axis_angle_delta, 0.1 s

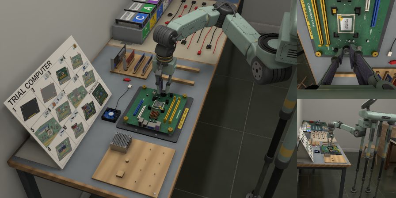R 613 44 49, 0 0 -100, 100 -1 0, 18. Base. Camera 302 1089 936, 26 -71 -65, -94 -33 -1

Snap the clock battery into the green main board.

position: 0.0 0.0 -0.6; rotation: -0.92 -0.39 0.04 0.2; gripper: 1.4
base: 0.0 0.0 0.0
